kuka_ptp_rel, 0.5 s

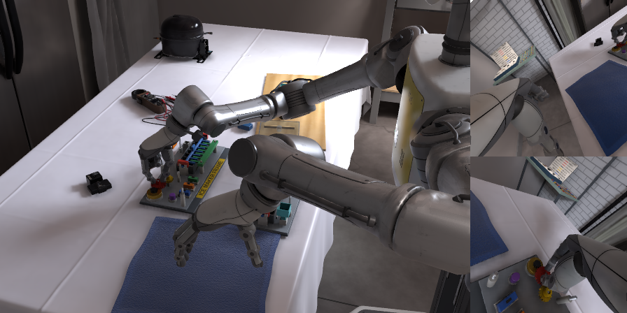R joints 45 32 -45 98 34 -73 35, 714 -116 54, 0 -1 -100, 93 36 0, 1, tips 17 39 134, 17 64 135, 7 48 68, -11 46 61. L joints 68 110 -62 131 -99 55 -131, 454 359 256, 0 0 -100, -100 0 0, 104, tips 9 10 133, 25 -112 135, 6 -113 135, -11 -113 131. Torso joints 659. Base. Camera 327 1006 875, 13 -83 -54, -99 -15 -1

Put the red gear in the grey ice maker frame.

R: PTP_REL {A1 -0.24, A2 -0.23, A3 -0.19, A4 -0.74, A5 -0.38, A6 0.69, A7 -0.21}
R: GRIP(0.0)
R: SET_index({index_x 0.6, index_y -1.5, index_z -0.8})
L: PTP_REL {A1 -0.01, A2 -0.23, A3 0.00, A4 -0.19, A5 -0.04, A6 0.11, A7 -0.02}
